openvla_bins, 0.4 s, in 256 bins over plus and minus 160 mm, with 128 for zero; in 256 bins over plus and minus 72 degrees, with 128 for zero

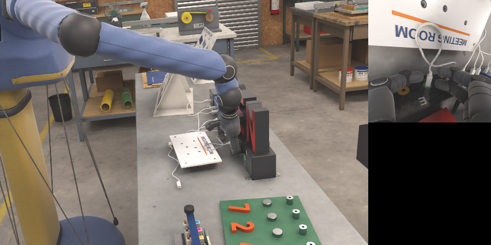R 165 79 1482, 8 61 79, -27 -74 61, 25, tips 0 -25 159, 15 23 160, -15 23 160. Base. Camera 673, -8 -93 -37

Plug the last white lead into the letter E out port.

126 126 125 127 129 127 41 128 128 128 128 128 128 128 128 128 128 128 128
